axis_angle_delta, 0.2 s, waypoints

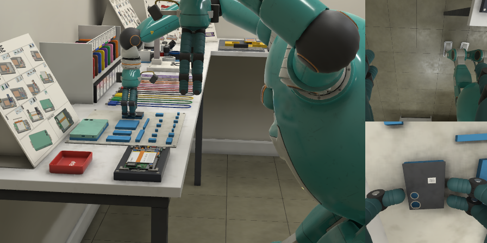R 559 -344 772, 0 1 -100, -1 100 1, 49, tips 0 -34 130, 12 32 131, -12 32 130. L 321 382 1038, 0 0 -100, 0 -100 0, 126, tips 0 75 145, 12 -74 147, -12 -74 147. Base. Camera 250 1468 1251, 8 -96 -26, -100 -9 2

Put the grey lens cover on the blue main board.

right position: 0.0 0.0 0.0; gripper: 3.9; thumb: 0.0 0.5 0.0; index: 0.0 -0.5 0.0; middle: 0.0 -0.5 0.0
left position: 0.0 0.0 0.0
base: 0.0 0.0 0.0
